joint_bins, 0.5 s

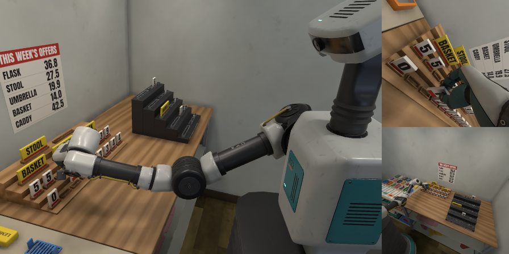R joints 59 -9 49 -40 -69 11, 720 -238 81, -1 -44 -90, 98 -18 7, 4, tips 15 38 124, 24 56 125, 7 56 125, -10 40 63, -21 39 57. Torso joints 267. Base. Camera 317 429 619, 1 -90 -44, -99 -6 9

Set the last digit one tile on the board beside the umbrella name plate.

133 152 182 161 82 83 0 128 128 128 128 128 128 128 127 128 128 129 125 127 129 126 128 128 128 128
